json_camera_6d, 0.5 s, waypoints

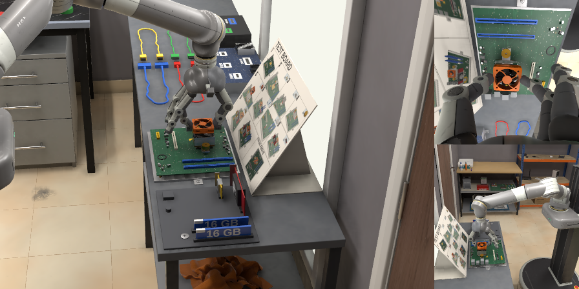R -39 -66 2028, -4 85 52, -99 3 -13, 53, tips 0 -38 176, 30 98 175, 0 38 178, -30 95 176. Camera 1106, 3 -85 -52
{"arm": {"position": [-0.039, -0.066, 2.028], "rotation": [0.124, 0.521, -0.844, -0.991, 0.032, -0.126], "gripper": 0.053, "thumb": [0.000, -0.038, 0.176], "index": [0.030, 0.098, 0.175], "middle": [0.000, 0.038, 0.178], "ring": [-0.030, 0.095, 0.176]}}

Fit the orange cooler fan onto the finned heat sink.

{"arm": {"position": [-0.038, -0.064, 2.032], "rotation": [0.133, 0.527, -0.839, -0.991, 0.045, -0.128], "gripper": 0.037, "thumb": [0.000, -0.014, 0.169], "index": [0.030, 0.101, 0.173], "middle": [0.000, 0.002, 0.166], "ring": [-0.030, 0.101, 0.173]}}
